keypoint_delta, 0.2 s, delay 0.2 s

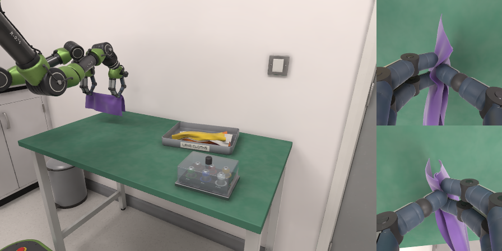R -364 291 1251, 0 100 1, -54 0 -84, 0, tips 0 0 141, 12 10 144, -12 7 145. L -538 291 1313, 0 100 0, 33 0 94, 0, tips 0 5 141, 12 -10 145, -12 -9 145. Base. Camera 469, 0 35 94, 100 0 0

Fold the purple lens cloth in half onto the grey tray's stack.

R501500497500499500500499500t500514492i500487494m500486493 L500500496503500504500500495t500485492i500514494m500515493
